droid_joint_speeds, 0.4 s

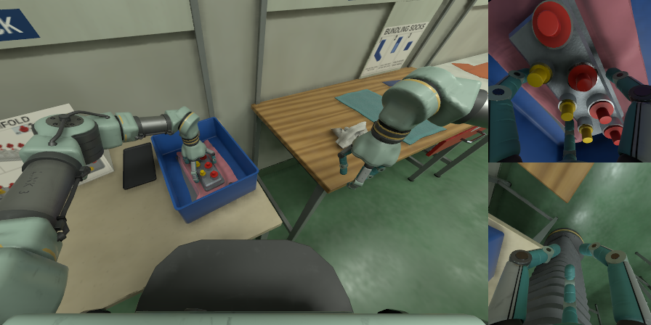R joints 109 63 -102 124 -115 108 -6, 395 -304 218, 0 1 -100, -85 -52 0, 35, tips 0 -25 147, 22 13 147, -22 13 146. L joints 87 28 -108 74 -112 83 -37, 584 194 36, 1 0 -100, 51 -86 0, 121, tips 0 69 147, 59 -35 146, -59 -34 147. Torso joints 391. Base. Head 0 48. Camera 105 -1 604, 67 0 -75, 0 -100 0

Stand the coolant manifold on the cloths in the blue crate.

[0.00, 0.00, 0.00, 0.00, 0.00, 0.00, 0.00, 0.75, 0.000, 0.000, 0.000, 0.000, 0.000, 0.000, 0.000, 0.000, 0.000, 0.29, 0.06, 0.00, 0.15, 0.08, 0.24, -0.07, 0.15, 0.000, 0.000, 0.000, 0.000, 0.000, 0.000, 0.000, 0.000, 0.000, 0.000, 0.000, 0.000, 0.000, 0.00, 0.00]
